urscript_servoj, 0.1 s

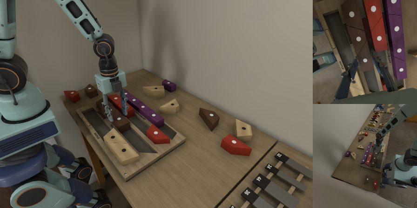R joints 11 13 -12 140 6 28 -119, 312 -120 77, 0 0 -100, 100 0 0, 54. Torso joints 382. Base. Camera 75 -695 537, 50 65 -57, 78 -62 -3
servoj([0.1964, 0.2268, -0.2182, 2.4354, 0.1026, 0.4823, -2.0706])
rq_move(155)
set_torso([0.382])
set_base([0.000, 0.000, 0.0000])

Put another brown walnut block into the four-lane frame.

servoj([0.1111, 0.1803, -0.2030, 2.4564, 0.0704, 0.5056, -1.9478])
rq_move(133)
